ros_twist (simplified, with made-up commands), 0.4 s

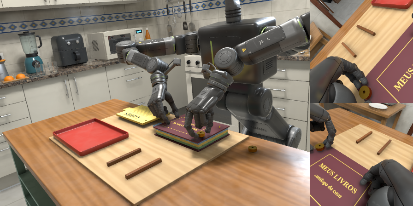R 430 -4 56, -13 45 -88, 96 27 0, 33, tips 15 14 124, 15 80 125, 6 44 74, -10 40 67, -22 39 60. L 477 170 63, -1 1 -100, -95 32 1, 31, tips 15 -24 124, 24 -69 126, 7 -70 125, -10 -40 65, -22 -39 59. Base. Camera 1057 674 395, -61 -74 -29, -75 66 -12

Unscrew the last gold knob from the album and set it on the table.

right_twist: {linear: {x: 0.000, y: 0.000, z: 0.000}, angular: {x: 0.00, y: 0.00, z: 0.00}}
right_gripper: {position: 0.033}
right_thumb: {thumb_x: 0.000, thumb_y: 0.000, thumb_z: 0.000}
right_index: {index_x: 0.000, index_y: 0.000, index_z: 0.000}
right_middle: {middle_x: 0.000, middle_y: 0.000, middle_z: 0.000}
right_ring: {ring_x: 0.000, ring_y: 0.000, ring_z: 0.000}
right_little: {little_x: 0.000, little_y: 0.000, little_z: 0.000}
left_twist: {linear: {x: 0.000, y: -0.002, z: 0.000}, angular: {x: -0.01, y: 0.00, z: -1.16}}
left_gripper: {position: 0.030}
left_thumb: {thumb_x: 0.000, thumb_y: 0.000, thumb_z: 0.000}
left_index: {index_x: 0.000, index_y: 0.000, index_z: 0.000}
left_middle: {middle_x: 0.000, middle_y: 0.000, middle_z: 0.000}
left_ring: {ring_x: 0.000, ring_y: 0.000, ring_z: 0.000}
left_little: {little_x: 0.000, little_y: 0.000, little_z: 0.000}
cmd_vel: {linear: {x: 0.000, y: 0.000}, angular: {z: 0.000}}
